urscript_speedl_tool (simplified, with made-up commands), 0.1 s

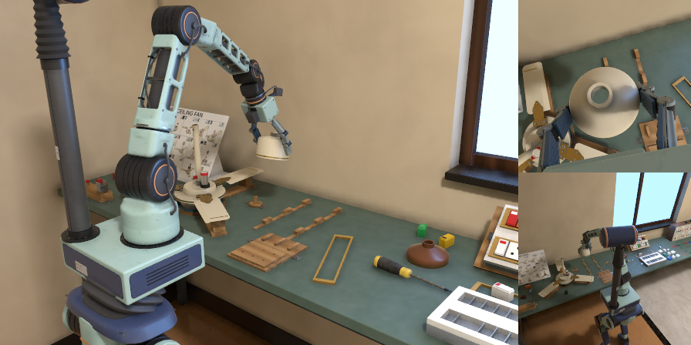R 36 449 1609, 29 91 28, 74 -2 -67, 104. Base. Camera 689, -1 31 95, 100 3 0

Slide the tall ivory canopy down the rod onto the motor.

speedl(in_tool([-0.017, -0.236, -0.151, 0.19, -0.09, -0.41]), a=5)
rq_move(71)
set_base([0.000, 0.000, 0.00])
